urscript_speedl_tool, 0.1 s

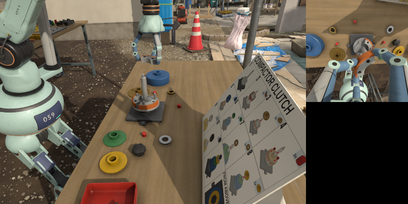R -22 260 746, -6 100 -8, -61 -10 -78, 56, tips 0 -7 143, 46 23 147, -45 24 147. Base. Camera 480, -3 52 85, 100 6 0

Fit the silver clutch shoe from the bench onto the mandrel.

speedl(in_tool([-0.009, 0.001, 0.043, -0.28, 0.00, 0.00]), a=5)
rq_move(180)
set_thumb([0.000, 0.000, 0.000])
set_index([0.000, 0.000, 0.000])
set_middle([0.000, 0.000, 0.000])
set_base([0.000, 0.000, 0.00])
